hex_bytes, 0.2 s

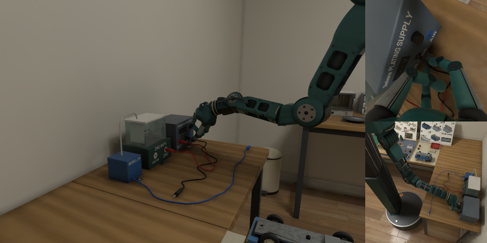R 41 302 1007, -47 85 26, 75 53 -40, 25, tips 0 29 106, 14 8 152, -14 8 152. Base. Camera 354, 0 23 97, 100 1 0

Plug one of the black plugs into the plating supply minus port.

8068067FF83E7FE802D54800800800800800800800800800800800800
